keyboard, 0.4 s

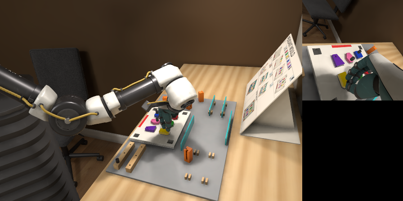R 7 500 681, -2 100 6, -29 -6 95, 3, tips 15 38 125, 25 56 125, 6 56 126, -10 43 56, -22 42 50. Base. Camera 559, -5 49 87, 99 10 0

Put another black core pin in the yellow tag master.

> z19 thumb 0 -10 -1 index -1 9 -1 middle 0 9 -1 ring 0 -2 5 little 0 -2 5
